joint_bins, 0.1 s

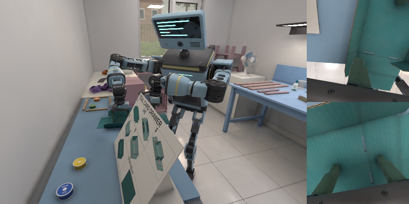R joints 136 40 -125 97 -80 65 12, 532 -248 26, 0 0 -100, 63 -78 0, 80. L joints 116 9 -85 95 84 -90 35, 464 -46 97, 6 -8 -100, -78 -63 1, 0. Torso joints 371. Base. Camera 1154 383 509, -79 -48 -38, -53 85 1

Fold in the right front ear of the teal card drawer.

128 128 128 128 128 128 128 186 127 137 129 132 128 128 123 0 128 128 128 128
